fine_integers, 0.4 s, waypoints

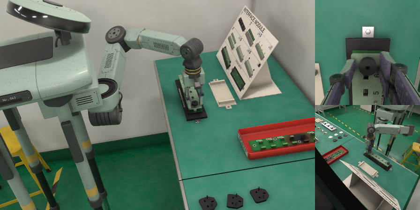R 595 50 73, 0 0 -100, -99 12 0, 38. Base. Camera 253 -1074 939, 13 79 -59, 96 -24 -11
59490,4964,7296,20864,-23472,11,3807,0,0,0

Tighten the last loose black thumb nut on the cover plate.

59501,4957,7320,29423,-10966,9,3811,8,1,1
